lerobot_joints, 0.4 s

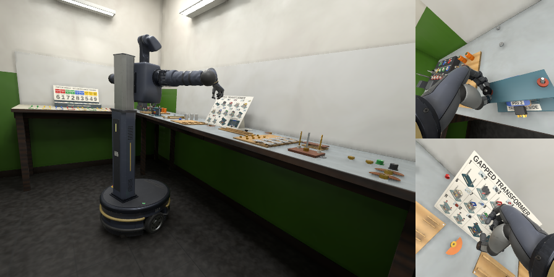R joints 88 89 -72 124 74 -76 44, 456 -394 1038, 0 0 -100, 99 -14 0, 14, tips 18 26 106, 17 67 108, 7 43 74, -10 40 66, -22 39 59. L joints 94 84 -100 104 66 -53 38, 528 471 928, 0 1 -100, -98 -17 -1, 17, tips 15 -31 124, 24 -65 125, 6 -63 125, -9 -40 59, -21 -40 54. Torso joints 653. Base. Camera -883 -1252 1025, 81 55 -19, 57 -81 8
{"right_j1.pos": 87.5, "right_j2.pos": 89.3, "right_j3.pos": -71.6, "right_j4.pos": 123.8, "right_j5.pos": 73.7, "right_j6.pos": -75.8, "right_j7.pos": 43.6, "right_grip.pos": 15, "right_thumb_x.pos": 17.8, "right_thumb_y.pos": 26.3, "right_thumb_z.pos": 106.4, "right_index_x.pos": 17.2, "right_index_y.pos": 67.2, "right_index_z.pos": 107.8, "right_middle_x.pos": 6.5, "right_middle_y.pos": 43.3, "right_middle_z.pos": 74.4, "right_ring_x.pos": -9.8, "right_ring_y.pos": 40.1, "right_ring_z.pos": 65.9, "right_little_x.pos": -21.6, "right_little_y.pos": 38.8, "right_little_z.pos": 59.1, "left_j1.pos": 94.0, "left_j2.pos": 83.9, "left_j3.pos": -99.8, "left_j4.pos": 103.7, "left_j5.pos": 66.5, "left_j6.pos": -53.1, "left_j7.pos": 38.2, "left_grip.pos": 18, "left_thumb_x.pos": 14.8, "left_thumb_y.pos": -31.4, "left_thumb_z.pos": 124.1, "left_index_x.pos": 24.0, "left_index_y.pos": -64.7, "left_index_z.pos": 125.2, "left_middle_x.pos": 6.2, "left_middle_y.pos": -62.5, "left_middle_z.pos": 125.0, "left_ring_x.pos": -9.5, "left_ring_y.pos": -40.0, "left_ring_z.pos": 58.9, "left_little_x.pos": -21.2, "left_little_y.pos": -39.9, "left_little_z.pos": 53.7, "t1.pos": 653.5, "forward.pos": 0.0, "left.pos": 0.0, "turn_left.pos": 0.0}

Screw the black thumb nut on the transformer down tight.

{"right_j1.pos": 86.8, "right_j2.pos": 89.3, "right_j3.pos": -70.9, "right_j4.pos": 123.8, "right_j5.pos": 73.7, "right_j6.pos": -75.8, "right_j7.pos": 43.5, "right_grip.pos": 14, "right_thumb_x.pos": 17.8, "right_thumb_y.pos": 26.3, "right_thumb_z.pos": 106.4, "right_index_x.pos": 17.8, "right_index_y.pos": 66.2, "right_index_z.pos": 107.8, "right_middle_x.pos": 6.5, "right_middle_y.pos": 43.4, "right_middle_z.pos": 74.5, "right_ring_x.pos": -9.9, "right_ring_y.pos": 40.1, "right_ring_z.pos": 65.5, "right_little_x.pos": -20.9, "right_little_y.pos": 38.9, "right_little_z.pos": 59.1, "left_j1.pos": 97.3, "left_j2.pos": 82.6, "left_j3.pos": -103.5, "left_j4.pos": 90.6, "left_j5.pos": 104.8, "left_j6.pos": -48.8, "left_j7.pos": -23.6, "left_grip.pos": 2, "left_thumb_x.pos": 15.2, "left_thumb_y.pos": -44.2, "left_thumb_z.pos": 120.1, "left_index_x.pos": 23.2, "left_index_y.pos": -57.1, "left_index_z.pos": 123.5, "left_middle_x.pos": 6.2, "left_middle_y.pos": -56.8, "left_middle_z.pos": 122.0, "left_ring_x.pos": -10.5, "left_ring_y.pos": -41.7, "left_ring_z.pos": 55.9, "left_little_x.pos": -21.4, "left_little_y.pos": -41.7, "left_little_z.pos": 50.6, "t1.pos": 653.3, "forward.pos": -0.1, "left.pos": 0.0, "turn_left.pos": 0.0}
